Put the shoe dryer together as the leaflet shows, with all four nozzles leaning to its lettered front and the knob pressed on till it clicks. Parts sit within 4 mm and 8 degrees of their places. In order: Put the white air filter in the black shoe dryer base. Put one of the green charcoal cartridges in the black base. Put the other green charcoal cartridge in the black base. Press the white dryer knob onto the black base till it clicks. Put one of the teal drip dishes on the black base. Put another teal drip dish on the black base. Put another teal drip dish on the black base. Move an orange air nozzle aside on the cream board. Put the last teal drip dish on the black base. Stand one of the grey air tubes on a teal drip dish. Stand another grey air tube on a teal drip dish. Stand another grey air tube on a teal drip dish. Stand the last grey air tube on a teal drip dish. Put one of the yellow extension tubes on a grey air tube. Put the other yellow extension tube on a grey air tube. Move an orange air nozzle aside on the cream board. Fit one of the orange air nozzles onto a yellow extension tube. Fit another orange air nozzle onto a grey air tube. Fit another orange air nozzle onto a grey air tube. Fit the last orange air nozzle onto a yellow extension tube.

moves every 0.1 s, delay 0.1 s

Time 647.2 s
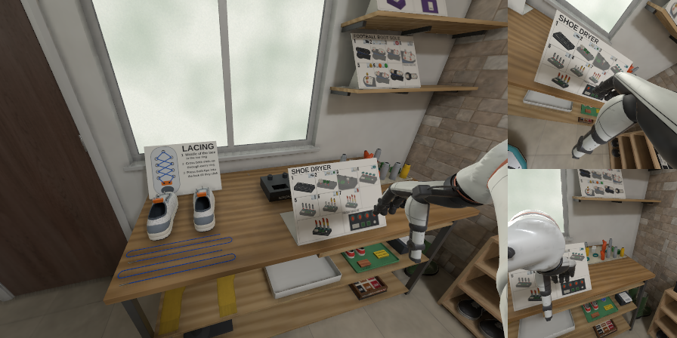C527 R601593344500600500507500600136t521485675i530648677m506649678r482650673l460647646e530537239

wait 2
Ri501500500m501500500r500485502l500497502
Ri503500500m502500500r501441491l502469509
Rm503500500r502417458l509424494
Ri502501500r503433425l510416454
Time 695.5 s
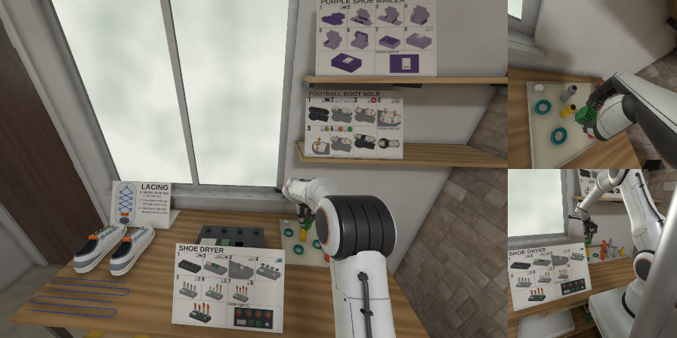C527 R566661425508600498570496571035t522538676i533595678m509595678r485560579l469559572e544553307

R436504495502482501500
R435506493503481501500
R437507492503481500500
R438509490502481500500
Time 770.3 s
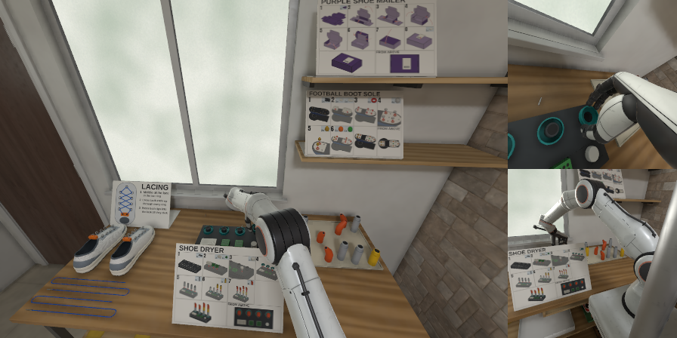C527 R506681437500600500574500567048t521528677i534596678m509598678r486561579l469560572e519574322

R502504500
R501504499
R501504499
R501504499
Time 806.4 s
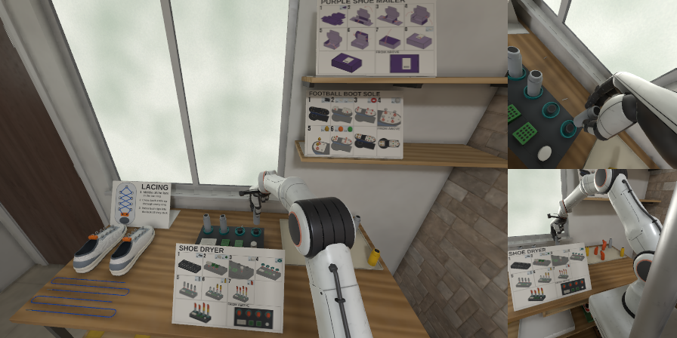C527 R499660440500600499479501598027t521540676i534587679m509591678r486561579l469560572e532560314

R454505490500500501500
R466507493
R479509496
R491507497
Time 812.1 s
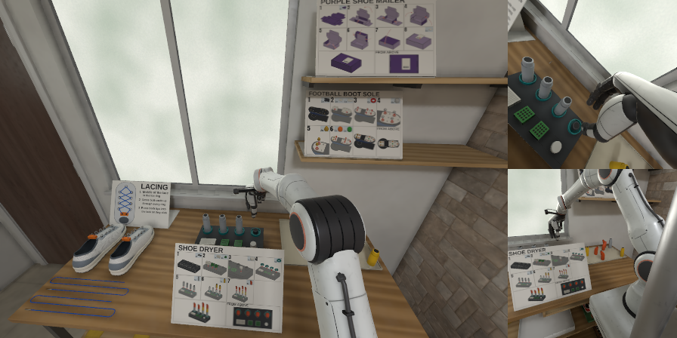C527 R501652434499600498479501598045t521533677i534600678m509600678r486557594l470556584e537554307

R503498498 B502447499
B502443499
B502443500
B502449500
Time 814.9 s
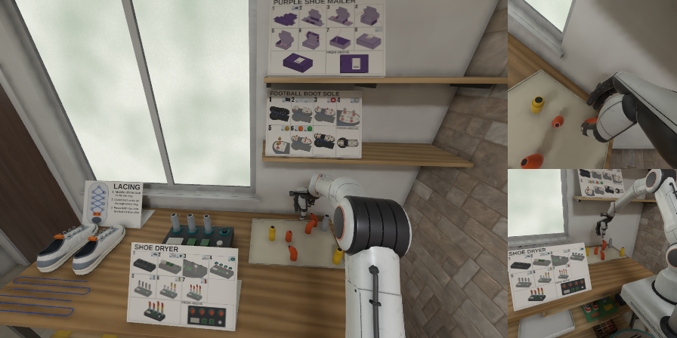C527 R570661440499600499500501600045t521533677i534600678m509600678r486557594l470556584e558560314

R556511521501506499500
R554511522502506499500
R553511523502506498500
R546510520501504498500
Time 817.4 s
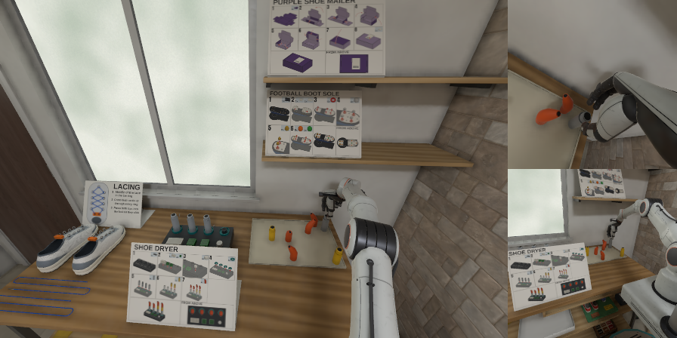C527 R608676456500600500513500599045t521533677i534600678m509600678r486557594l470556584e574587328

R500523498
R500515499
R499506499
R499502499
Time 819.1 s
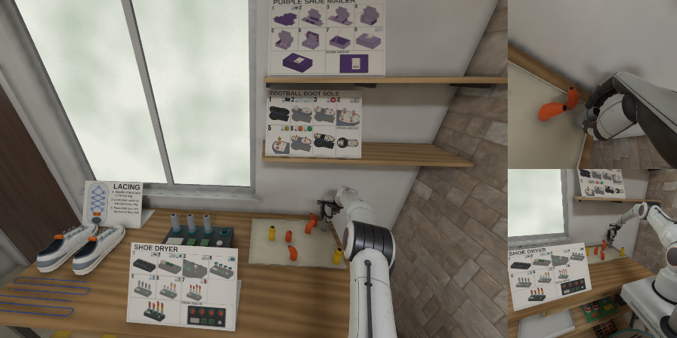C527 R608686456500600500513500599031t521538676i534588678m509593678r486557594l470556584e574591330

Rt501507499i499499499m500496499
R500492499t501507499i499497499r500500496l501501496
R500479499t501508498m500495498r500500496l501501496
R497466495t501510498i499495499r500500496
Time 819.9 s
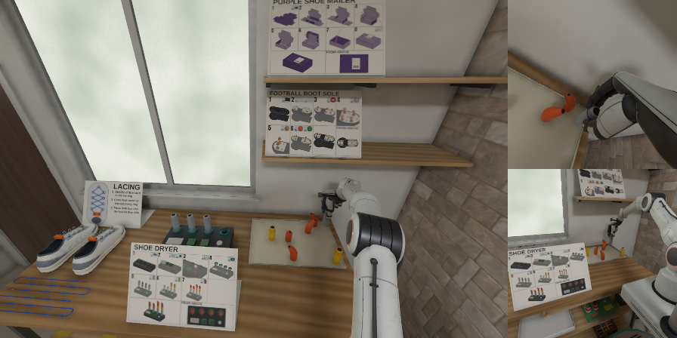C527 R603669449500600501513499599028t522541676i533588678m509591678r486557584l470558575e569572320

R465476462r499501497
R458481467t501515496i499493498m500492497r500502498l500501498
R448486475498499501500r500502499
R441489482498498501500
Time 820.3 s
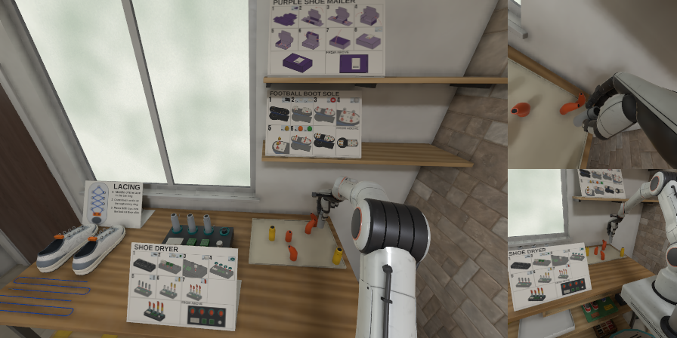C527 R587659435500600501512499599027t521541676i534588678m509591678r486559580l469559572e560555307

R437492488r499502499
R435494493
R435496498499499500500
R436498501499498500500
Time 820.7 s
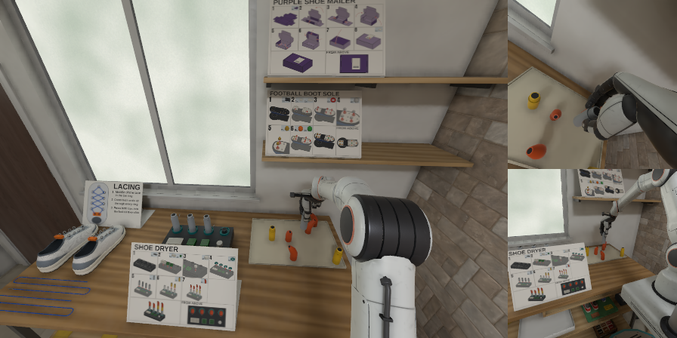C527 R564657431500600500511500599027t521541676i534588678m509591678r485560579l469559572e552550303

R436499503
R437499503
R436499503500498501500
R437499503
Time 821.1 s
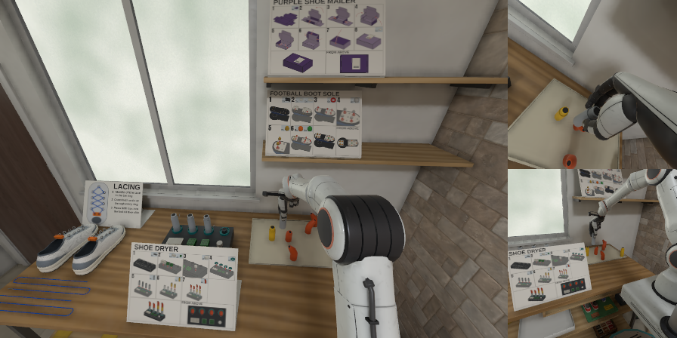C527 R536656432501600500509500600027t521541676i534588678m509591678r485561579l469559572e543550303

R438499503500498501500
R436499503
R438498503
R437498503501499501500
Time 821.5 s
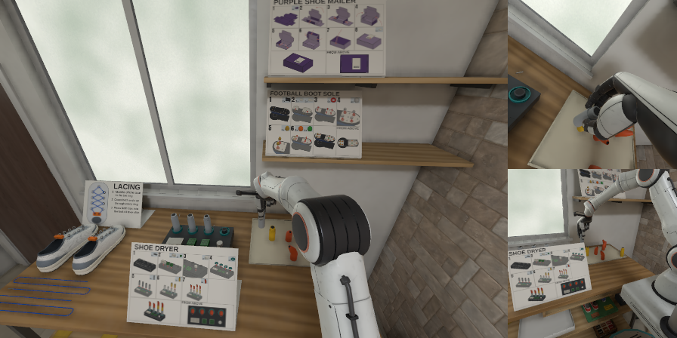C527 R505656434500600499507501600027t521541676i534588678m509591678r485561579l469559572e530555307

R438498503501498501500
R439499503
R441500503
R446503503
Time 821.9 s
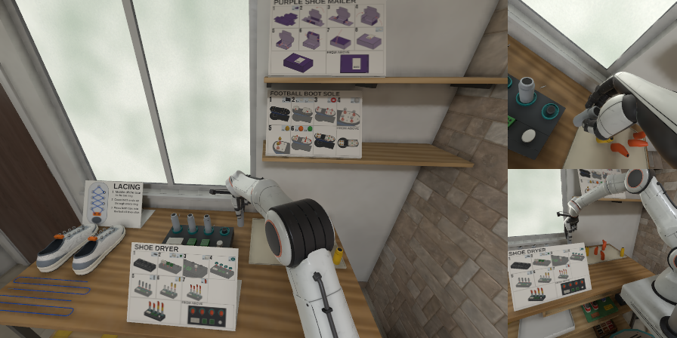C527 R481656435500600499506501600027t521541676i534588678m509591678r485561579l469559572e522560310

R458508502
R472513501
R486516500
R496513499501499501500t501513497m500493498
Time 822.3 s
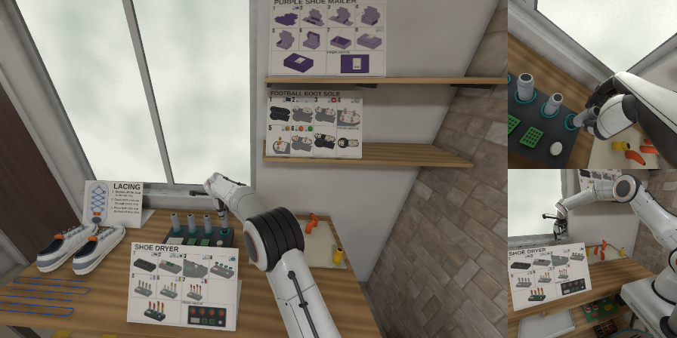C527 R461661436500600499506501600027t521541676i534588678m509591678r485561579l469559572e512570315

R500507499t501511497i499494498
Rt501512497
Rt501510498i499495499m500494498
hold
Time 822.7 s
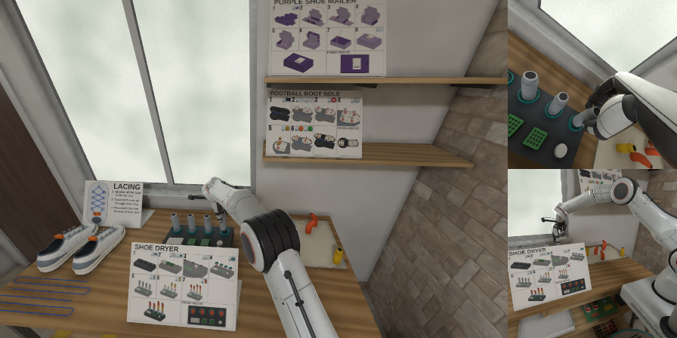C527 R461664436500600500505500600027t521541676i534588678m509591678r485561579l469559572e512570315

hold
hold
R503498498
hold
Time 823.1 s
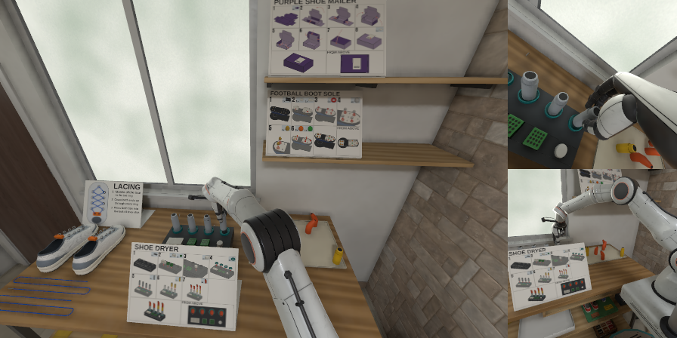C527 R461664436500600500505500600028t521540676i534588678m509591678r485561579l469559572e512570315

hold
R501499499
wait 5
R501499499500500499500
R501501501
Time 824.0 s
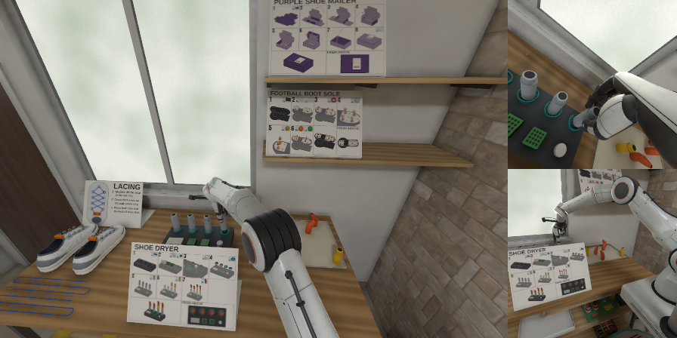C527 R461664436500600500505500600028t521540677i534588678m509591678r485561579l469559572e512570315

R501503502
R501504501
R501503500500500500500
R501504499
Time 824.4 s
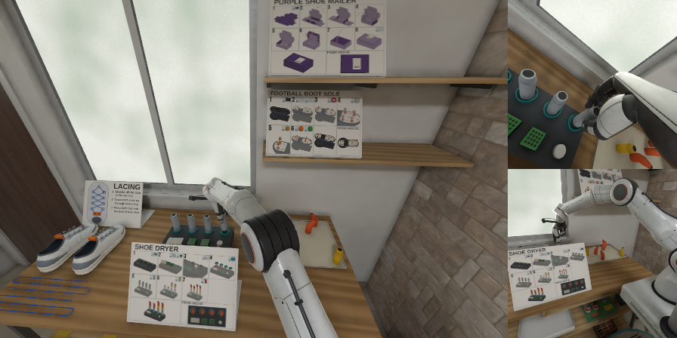C527 R461666437501600500505500600028t521540677i534588678m509591678r485561579l469559572e512571316

R501504499
R501504499
R501503499
R501504499
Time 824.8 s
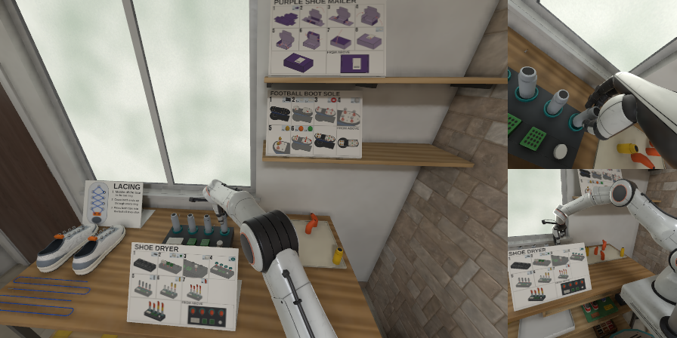C527 R461668437501600500505500600028t521540677i534588678m509591678r485561579l469559572e511572317

R501504499
R501504499
R501504499
R501504499
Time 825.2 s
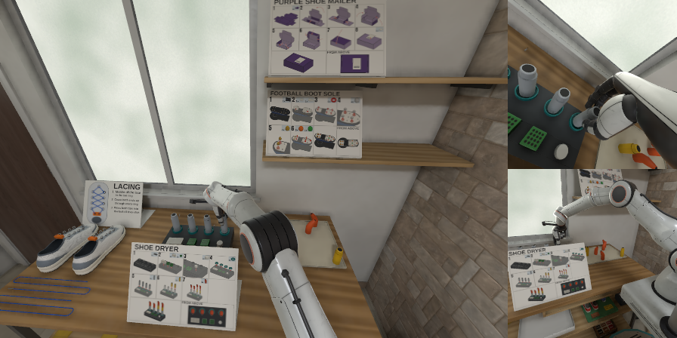C527 R461670437501600500505500600028t521540677i534588678m509591678r485561579l469559572e511573317

R501504499
hold
hold
hold
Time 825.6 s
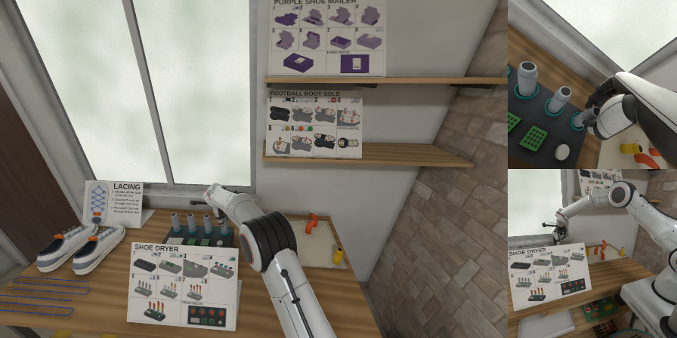C527 R461672437501600500505500600028t521540676i534588678m509591678r485561579l469559572e511573318

hold
Rt501509498i499496499m500495499
Rt500504499i500498499m500498499
Rt500499500i500501500m500501500
R501497499t500499500
R501486499t500498500i500502500m500502500
R502474499t500498500i500502500m500502500
R509470499t500496500i500505500m500504500r500500501l500500501
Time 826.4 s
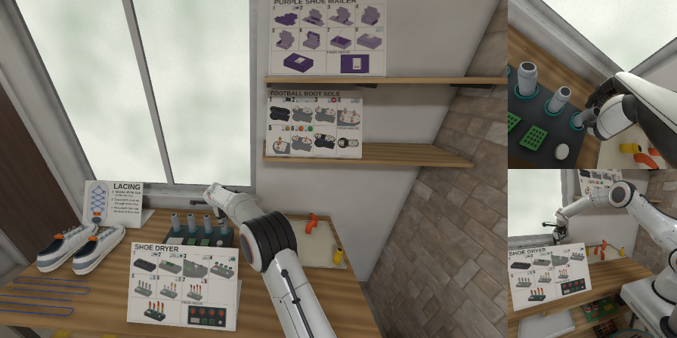C527 R462669437501600500505500600032t521538677i534590678m509593678r485561579l469559572e512571316

R518476498500499500500t500495500i500509500m500506500r501496504l500499502
R532487499500496500500i500508500r500497509l501497508
R545497500500493500500t500499500r500499506l501498505
R556506500499490500500r500500504l501498507
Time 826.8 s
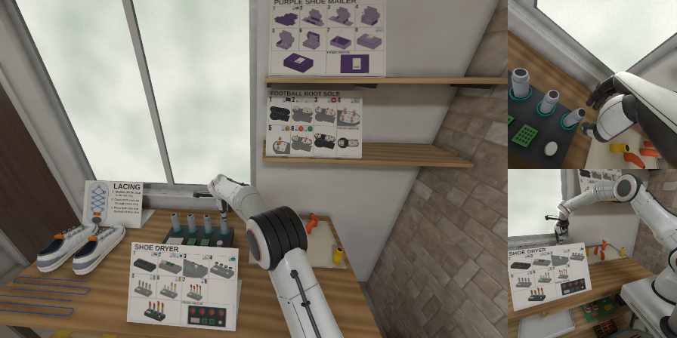C527 R471661437501600500501500600045t521533677i534599678m509599678r486557586l469557577e519565314

R561511499499487501500r500500503l501499506
R560513499499487501500
R557513500500488501500r500500503
R554512500500489501500r500500503
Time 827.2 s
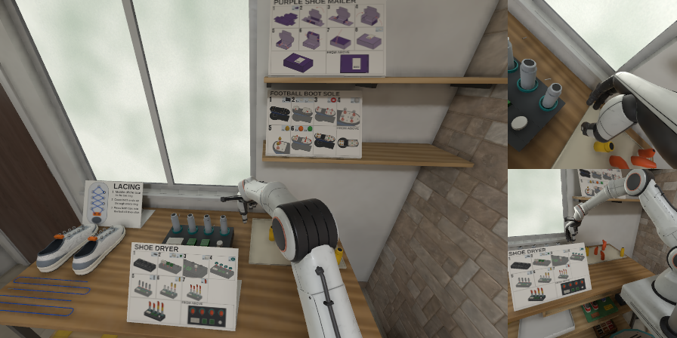C527 R495666438501600499482501598045t521533677i534599678m509600678r486558590l470555584e531560314

R552512499500489501500r500500503
R550512499500490500500
R548514499499491500500
R541514499499493501500
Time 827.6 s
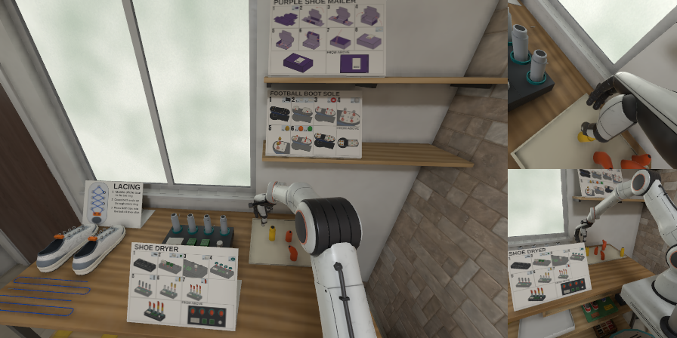C527 R515671438501600500468500595045t521533677i534599678m509600678r486557593l470556584e539561315

R530513500500496501500
R518511499
R507507498
hold
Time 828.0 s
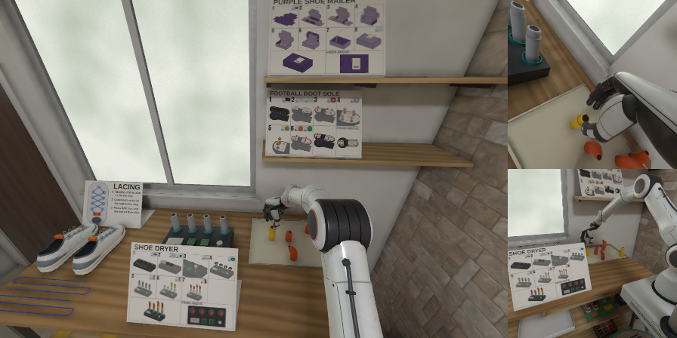C527 R528677438499600499461501592045t521533677i534599678m509600678r486557593l470556584e545564318

hold
hold
hold
hold
hold
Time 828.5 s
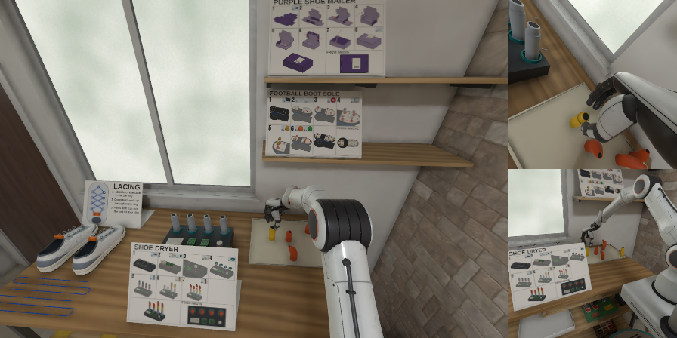C527 R528677438500600499462501592045t521533677i534599678m509600678r486557593l470556584e546564318

R500499500
hold
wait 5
R501508498
R500518498
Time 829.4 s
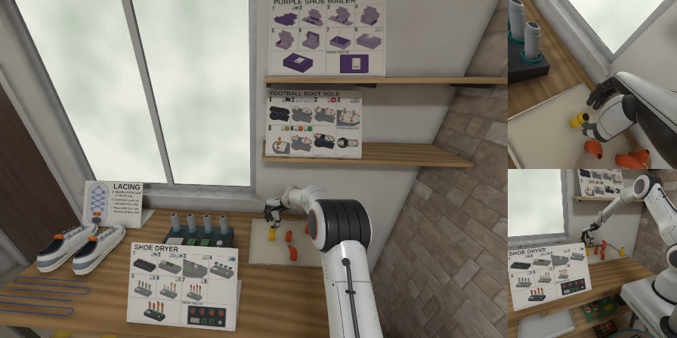C527 R528677438500600499462501592045t521533677i534599678m509600678r486557593l470556584e545564319

R500526499
R500527499
R501522499
R501515499
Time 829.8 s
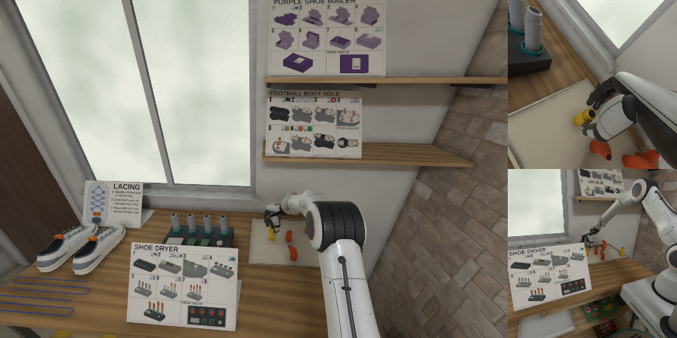C527 R528689438500600499462501592045t521534677i534599678m509600678r486557593l470556584e545569323

R501507499
hold
hold
hold
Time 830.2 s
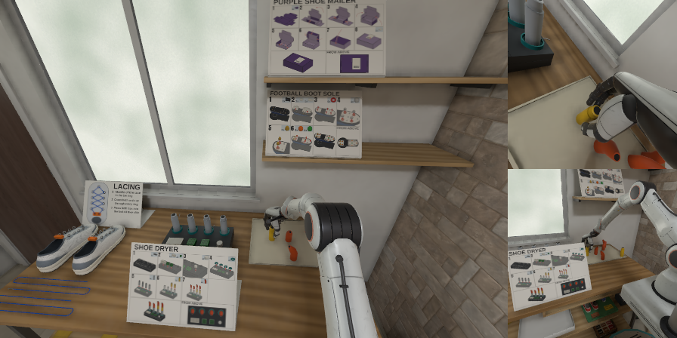C527 R528692438500600499462501592045t521534677i534599678m509600678r486557593l470556584e546570323

Rt500503500i500497500m500496500
Rt500505500i500495500m500494500
Rt500505500i500495500m500494500
Rt500504500i500495500m500494500
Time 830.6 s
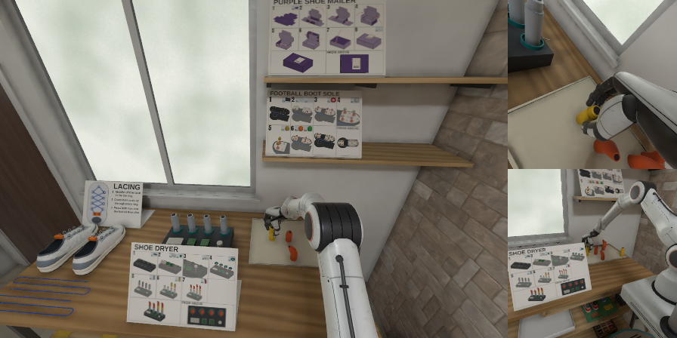C527 R528692438500600499462501592035t521538677i534595678m509594678r486557593l470556584e546570323

Rt500504500i500495500m500494500
Rt500504500i500495500m500499500
Rt500499500i500495500m500500499
Ri500498500
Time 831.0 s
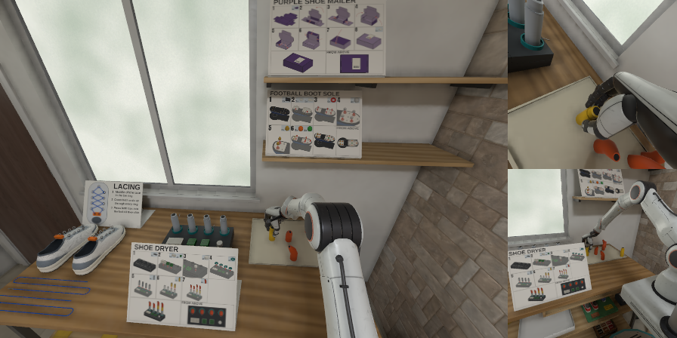C527 R528692438500600499462501592030t521539677i534590678m509592679r486557593l470556584e546570323

Rt500507498i499498499m500494498r500500499
Rt501513497i499497498m500493498r500500496l501500496
R500497499i499497499
R500485499t501512497i499496499r500500496l501501496
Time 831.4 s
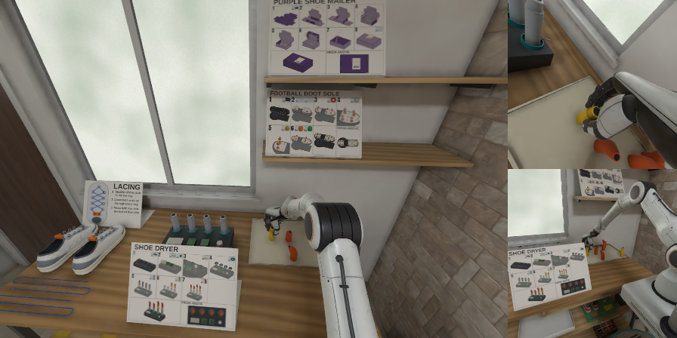C527 R528692438500600499462501592028t522540676i534589678m509591678r486557591l470556582e546570323

R498471499m499493498r500500496l501501496
R490459499t500512498i499495499r500501496
R479455499t500513497i499494498m499492497r500501496l500501497
R465454500t500514497i499493498r500501496l500501497
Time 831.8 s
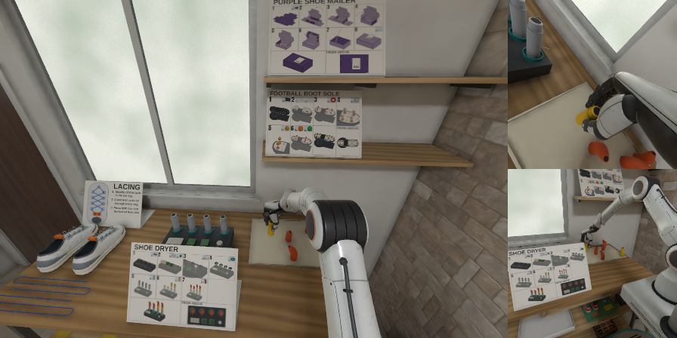C527 R525679438499600500462500592028t522541677i533589678m509591678r486558586l470557577e545565320

R454457500499501499500t501515496m500491497r499501496l500501497
R448460499r499501497l500501497
R445462499500501500500r499501497
R443465499t500515496r500502498l500501498
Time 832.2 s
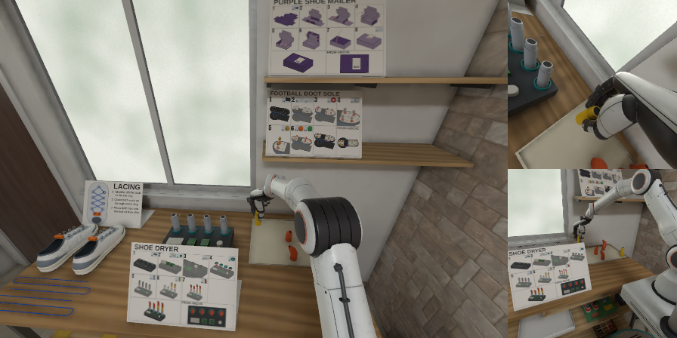C527 R502659438500600499463501593027t522541676i533589678m509590678r486559581l469558573e535559313

R442467499
R441470499500501500500
R440473499
R438478499500501501500
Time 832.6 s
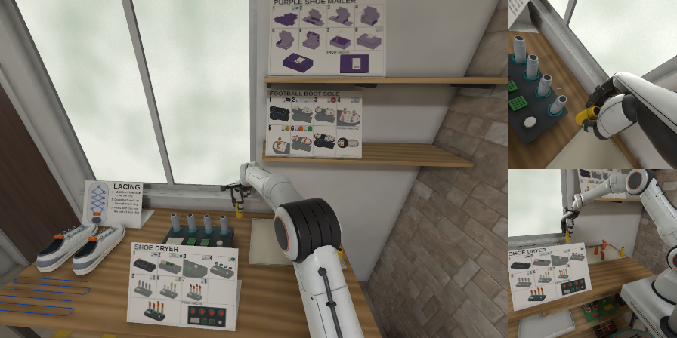C527 R479648438501600499465501594027t522541676i533589678m509590678r486560580l469559572e528560313

R438484499
R438488499501501501500
R442492499
R453499499
